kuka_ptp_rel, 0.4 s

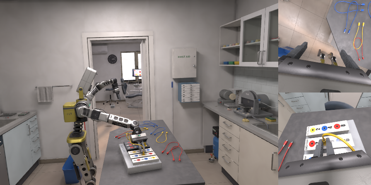R joints 99 63 -122 54 -125 62 -91, 494 -715 87, 14 -75 -65, -99 -17 -1, 11. L joints 132 55 -102 108 109 -96 57, 417 241 287, 24 0 -97, 8 -100 2, 110. Torso joints 472. Base. Camera 270 -1954 679, 17 97 -15, 98 -18 -4

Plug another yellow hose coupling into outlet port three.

R: PTP_REL {A1 1.84, A2 1.12, A3 -0.17, A4 2.58, A5 -2.30, A6 1.62, A7 0.76}
R: GRIP(0.3)
L: PTP_REL {A1 0.08, A2 0.58, A3 0.01, A4 0.49, A5 -0.06, A6 0.02, A7 -0.02}
SET_torso({t1 1.0})
